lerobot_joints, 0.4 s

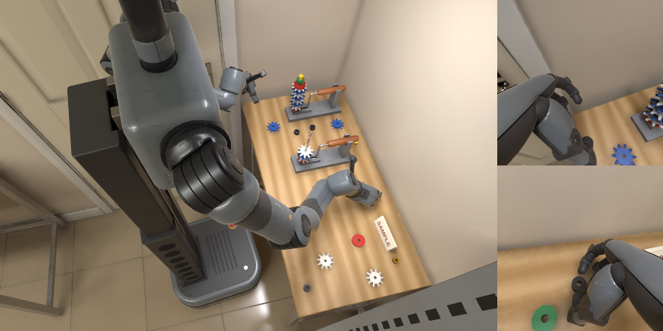R joints 27 18 -64 50 -8 -37 129, 605 -119 1, 19 38 -90, 74 -66 -12, 18, tips 17 23 107, 26 70 109, 6 44 75, -13 40 67. L joints -34 34 -30 127 -27 -81 136, 331 309 169, 39 -12 -91, -4 -99 11, 36, tips 17 -10 113, 27 -82 114, 6 -43 75, -13 -40 67. Torso joints 932. Base. Camera 72 -495 1129, 13 47 -87, 95 -30 -2
{"right_j1.pos": 27.4, "right_j2.pos": 18.2, "right_j3.pos": -64.3, "right_j4.pos": 49.7, "right_j5.pos": -7.8, "right_j6.pos": -37.3, "right_j7.pos": 129.5, "right_grip.pos": 19, "right_thumb_x.pos": 17.3, "right_thumb_y.pos": 22.8, "right_thumb_z.pos": 107.3, "right_index_x.pos": 26.1, "right_index_y.pos": 70.3, "right_index_z.pos": 109.0, "right_middle_x.pos": 5.6, "right_middle_y.pos": 43.9, "right_middle_z.pos": 75.1, "right_ring_x.pos": -13.1, "right_ring_y.pos": 40.2, "right_ring_z.pos": 66.6, "left_j1.pos": -34.1, "left_j2.pos": 34.3, "left_j3.pos": -29.9, "left_j4.pos": 126.9, "left_j5.pos": -27.2, "left_j6.pos": -81.2, "left_j7.pos": 135.6, "left_grip.pos": 38, "left_thumb_x.pos": 16.9, "left_thumb_y.pos": -10.2, "left_thumb_z.pos": 112.7, "left_index_x.pos": 27.1, "left_index_y.pos": -82.1, "left_index_z.pos": 114.4, "left_middle_x.pos": 5.6, "left_middle_y.pos": -43.4, "left_middle_z.pos": 74.6, "left_ring_x.pos": -13.1, "left_ring_y.pos": -40.4, "left_ring_z.pos": 66.5, "t1.pos": 932.1, "forward.pos": 0.0, "left.pos": 0.0, "turn_left.pos": 0.0}

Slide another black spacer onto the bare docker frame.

{"right_j1.pos": 27.7, "right_j2.pos": 17.5, "right_j3.pos": -64.3, "right_j4.pos": 48.0, "right_j5.pos": -7.7, "right_j6.pos": -36.3, "right_j7.pos": 129.6, "right_grip.pos": 10, "right_thumb_x.pos": 17.3, "right_thumb_y.pos": 27.8, "right_thumb_z.pos": 107.3, "right_index_x.pos": 25.9, "right_index_y.pos": 63.0, "right_index_z.pos": 108.8, "right_middle_x.pos": 5.6, "right_middle_y.pos": 43.9, "right_middle_z.pos": 75.2, "right_ring_x.pos": -13.1, "right_ring_y.pos": 40.2, "right_ring_z.pos": 67.1, "left_j1.pos": -34.1, "left_j2.pos": 34.3, "left_j3.pos": -29.8, "left_j4.pos": 126.8, "left_j5.pos": -27.1, "left_j6.pos": -81.2, "left_j7.pos": 135.5, "left_grip.pos": 37, "left_thumb_x.pos": 16.8, "left_thumb_y.pos": -10.2, "left_thumb_z.pos": 112.6, "left_index_x.pos": 26.9, "left_index_y.pos": -82.4, "left_index_z.pos": 114.5, "left_middle_x.pos": 5.6, "left_middle_y.pos": -43.4, "left_middle_z.pos": 74.7, "left_ring_x.pos": -13.1, "left_ring_y.pos": -40.4, "left_ring_z.pos": 66.7, "t1.pos": 932.1, "forward.pos": -0.1, "left.pos": 0.0, "turn_left.pos": 0.0}
